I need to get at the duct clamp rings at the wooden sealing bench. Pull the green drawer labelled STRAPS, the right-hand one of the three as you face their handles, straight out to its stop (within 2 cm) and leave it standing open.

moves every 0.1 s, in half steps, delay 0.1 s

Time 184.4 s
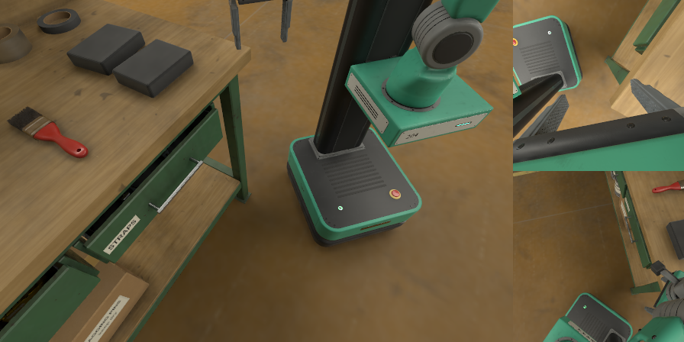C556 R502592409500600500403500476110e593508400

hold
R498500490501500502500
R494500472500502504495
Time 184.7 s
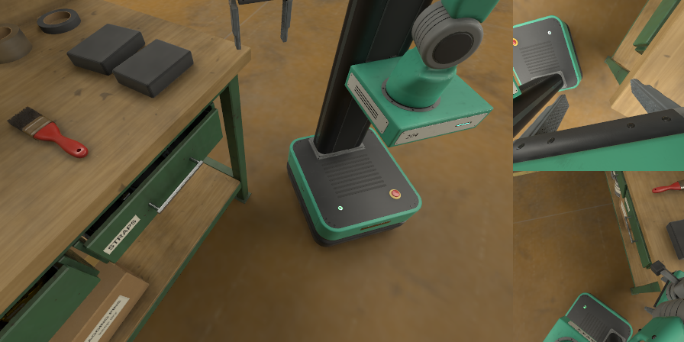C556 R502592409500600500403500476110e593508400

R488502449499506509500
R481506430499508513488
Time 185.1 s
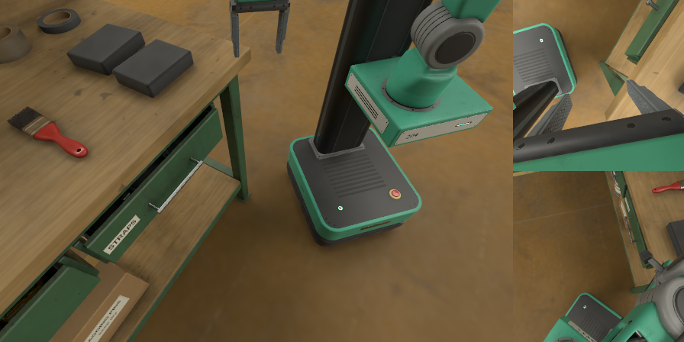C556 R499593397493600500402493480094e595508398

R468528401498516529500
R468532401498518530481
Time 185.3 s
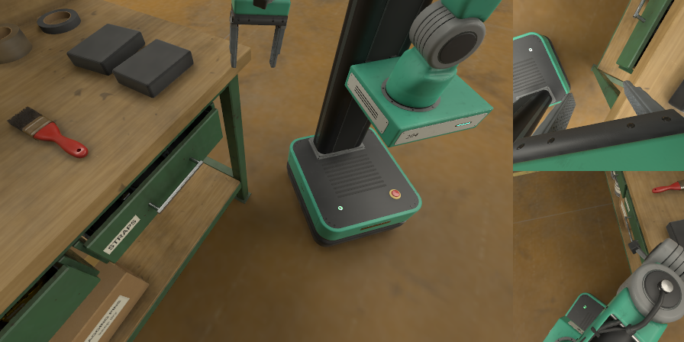C556 R496596387484599500402484486081e596508397

R466534408498518530500
R468536414497518533483
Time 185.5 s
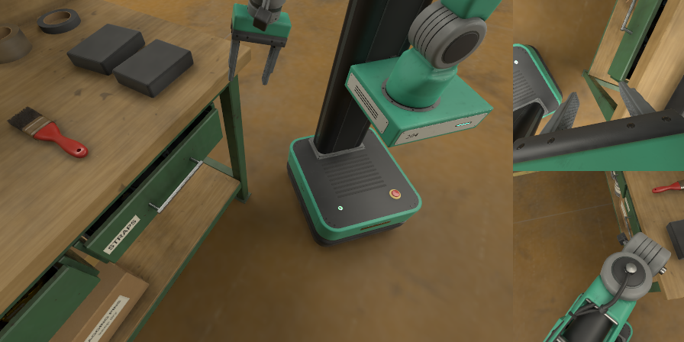C556 R492599377474597502404474492067e598508395

R466538419498518535500
R467538423498518535486
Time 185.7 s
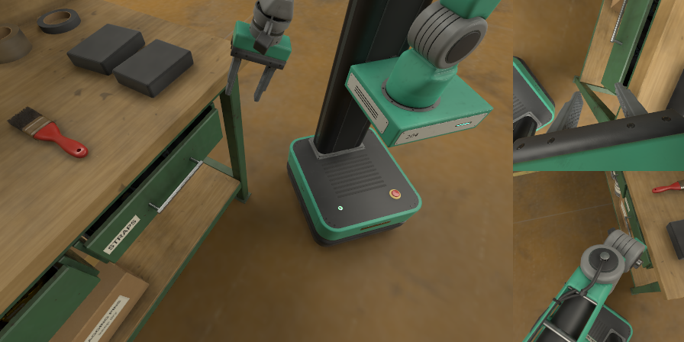C556 R489603369463593503407463498054e597509394

R466540425497518533500
R465542428497520533492
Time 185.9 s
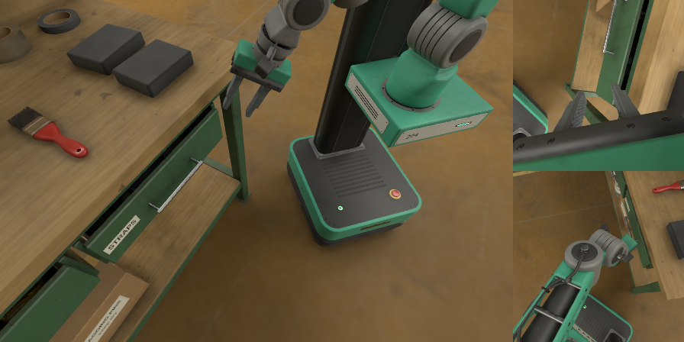C556 R485607361453588505412453504044e596510391

R463544428497520533500
R462546427498518535500
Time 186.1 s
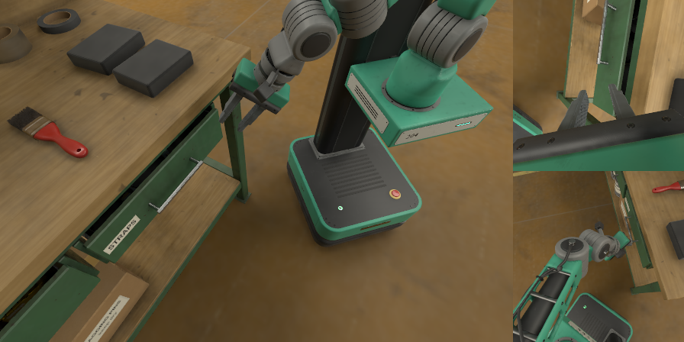C556 R482611354444583508418444511037e593511387

R459550430500518534500
R455556429499518532500
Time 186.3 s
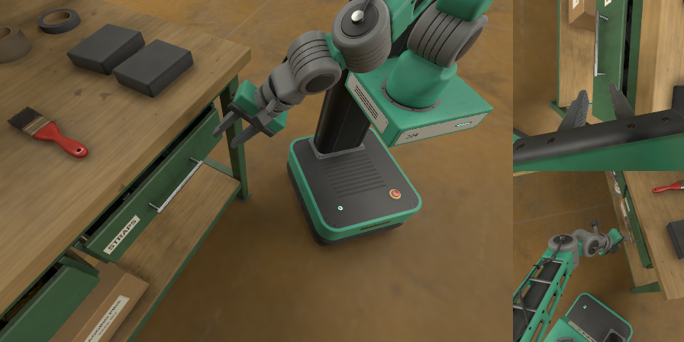C556 R478616346436576512426435516037e588515381

R447560432499518532500
R443564438498516530500
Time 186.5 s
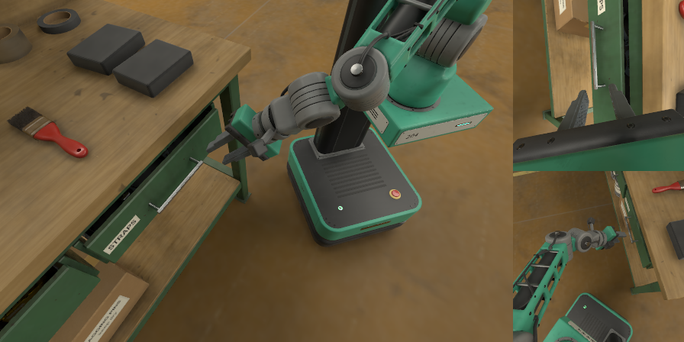C556 R473622339429569516435427521037e582520372

R441562451499512526500
R443556468499510522500
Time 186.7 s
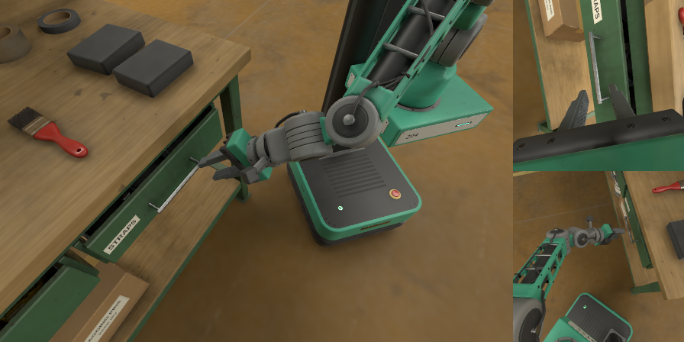C556 R467628333424561520443421525037e576529362

R451542484499508515500
R460532496500504511500
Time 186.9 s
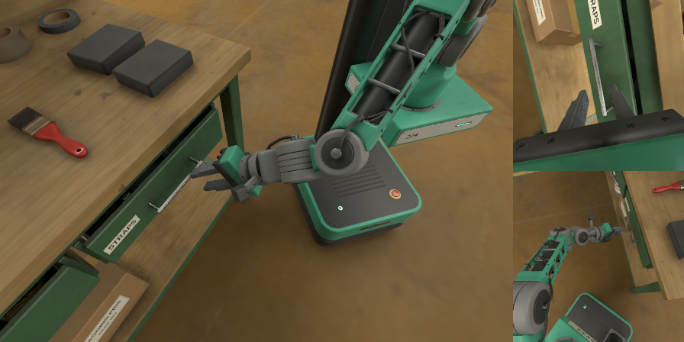C556 R462633330421556523449418527037e572538355

R474518503498502507500
hold
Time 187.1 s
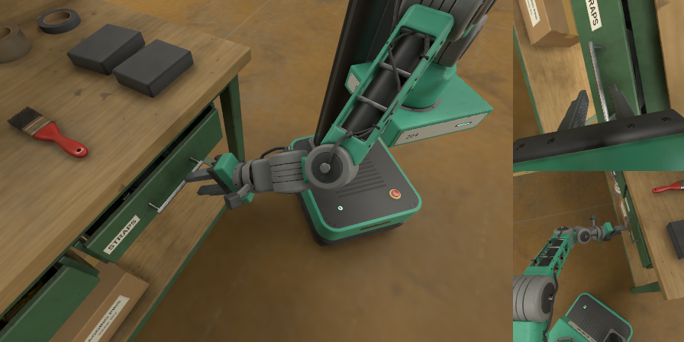C556 R458636330419554524452417528037e569543352

R498502501
hold
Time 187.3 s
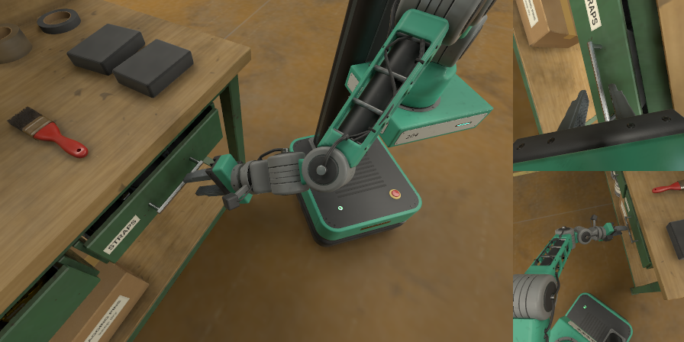C556 R457637330419554524453416528037e568544352

R498500501500500500497
R492504503
R481510505
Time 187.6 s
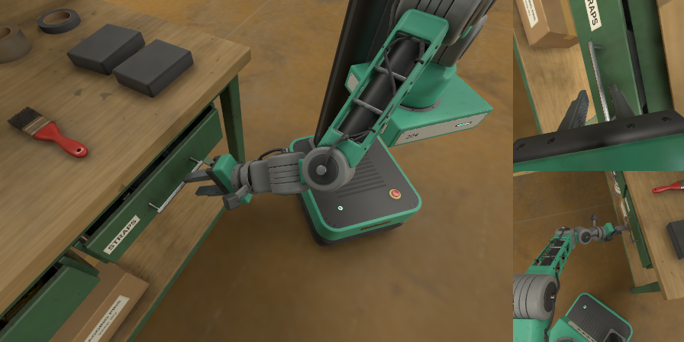C556 R457637330419553524453416528037e568544352

R471518509
R468520512
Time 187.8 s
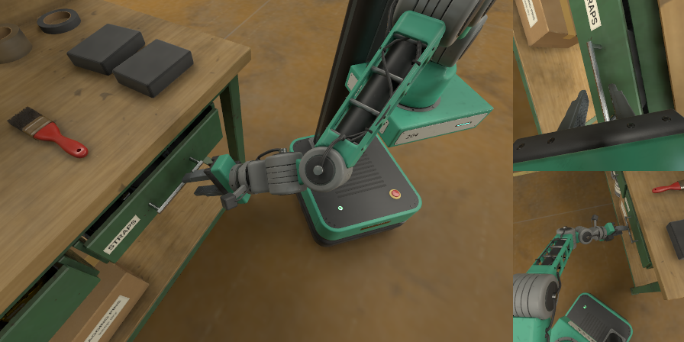C556 R455638331419554524453416528037e567545352

R468522512
R469518509
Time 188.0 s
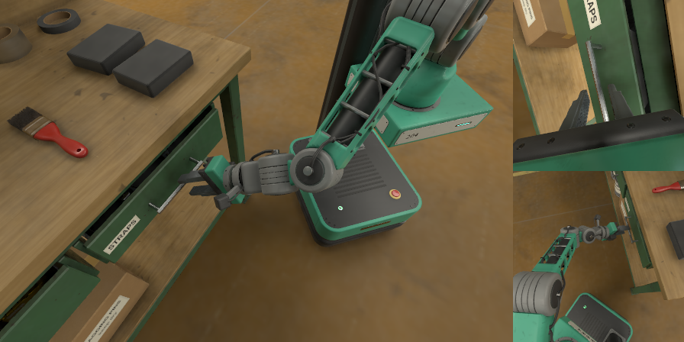C556 R452640332419554524453416528034e564548352

R475516507
R482510504
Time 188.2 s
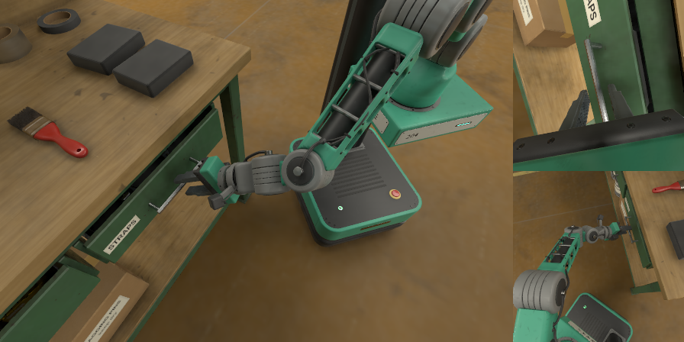C556 R449642333419554524453416528034e562550352

R489506504501500502497
hold
